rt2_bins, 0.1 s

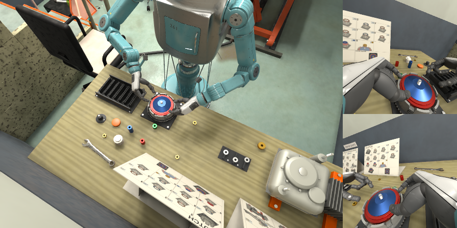R 475 -10 104, 0 79 -62, 100 0 0, 28, tips 15 17 124, 15 77 125, 6 43 74. L 475 126 104, 0 -79 -62, -100 0 0, 28, tips 15 -17 124, 15 -76 125, 6 -44 74. Base. Camera 897 343 977, -39 -21 -90, -47 88 -1

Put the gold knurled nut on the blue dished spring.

0 128 127 133 128 128 128 181 128 128 128 128 128 128 128 128 128 128 129 133 128 128 128 181 128 128 128 128 128 128 128 128 128 128 128 128
